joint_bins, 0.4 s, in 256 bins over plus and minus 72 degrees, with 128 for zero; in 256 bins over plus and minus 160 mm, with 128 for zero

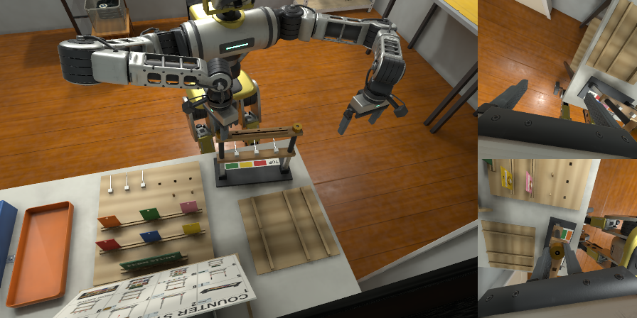R joints 127 43 -111 126 114 -79 154, 327 -139 269, 0 0 -100, -98 -21 0, 26. L joints 90 57 -77 101 -87 103 -136, 444 278 253, 0 0 -100, 0 -100 0, 110. Torso joints 438. Base. Camera 824 -310 898, -51 24 -83, 39 92 3

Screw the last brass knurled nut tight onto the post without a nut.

128 128 128 128 128 128 128 82 128 128 128 128 128 128 128 255 128 128 128 128
